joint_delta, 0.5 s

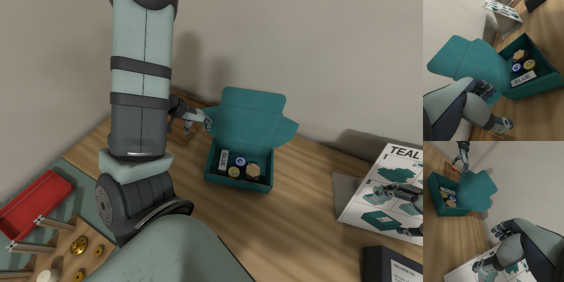R joints 141 60 41 121 21 -15 -79, 464 -146 243, 14 22 -96, 49 83 26, 66, tips 12 0 105, 18 79 106, 3 78 105, -11 79 103. L joints 145 20 -64 131 -62 -8 -76, 332 382 150, 0 -2 -100, -89 46 -1, 61, tips 12 -3 104, 17 -76 105, 3 -76 105, -11 -76 102. Torso joints 725. Base. Head 48 54. Camera 102 54 648, 39 43 -81, 74 -67 0

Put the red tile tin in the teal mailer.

R499499500499500500500499t500500500i500500500m500500500r500500500 L528637407337507474603497t500499500i500502500m500501500r500501500 B500500500
